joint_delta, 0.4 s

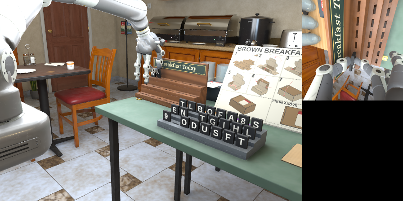R joints -48 57 -61 72 37 57 157, 829 180 151, 48 -3 -88, -88 6 -48, 6, tips 0 -16 175, 30 110 168, 0 14 178, -30 111 167. Torso joints 654. Base. Camera -73 -571 340, 72 63 -29, 66 -75 1

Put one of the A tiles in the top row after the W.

R500503502503505493501494t500502499i500500500m500495498r500500500
